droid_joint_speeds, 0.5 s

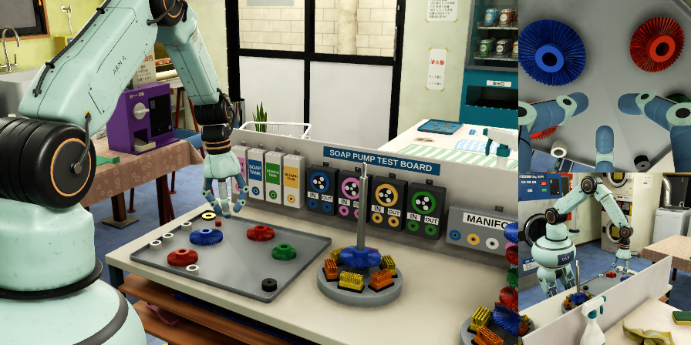R joints -12 43 93 -13 39 108, 518 90 847, 1 -11 -99, 9 -99 11, 32, tips 0 -26 145, 20 11 145, -20 12 145. Torso joints 290. Base. Camera -434 -653 1359, 78 53 -33, 56 -83 -2

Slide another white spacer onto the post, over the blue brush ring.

[-0.30, 0.18, -0.35, 0.22, 0.15, 0.15, 0.71, 0.000, -0.006, 0.002, 0.010, 0.006, 0.004, -0.010, 0.005, 0.005, 0.000, 0.000, 0.000, 0.000]
